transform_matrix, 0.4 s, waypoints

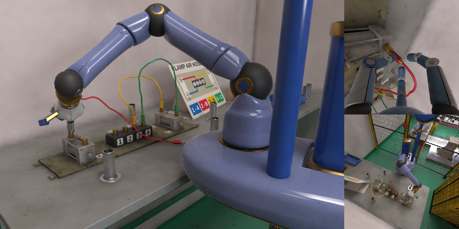R 633 164 136, 65 -43 -62, 53 -34 78, 29, tips 0 -22 147, 20 11 147, -20 11 147. Base. Camera -154 749 428, 51 -81 -29, -85 -53 -1
matrix: 0.545 0.525 0.654 0.633 0.839 -0.337 -0.428 0.164 -0.004 0.781 -0.624 0.136; gripper: 0.029; thumb: 0.000 -0.022 0.147; index: 0.020 0.011 0.147; middle: -0.020 0.011 0.147
base: 0.000 0.000 0.000

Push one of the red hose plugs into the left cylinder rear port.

gripper: 0.020; index: 0.012 0.007 0.147; middle: -0.013 0.008 0.147
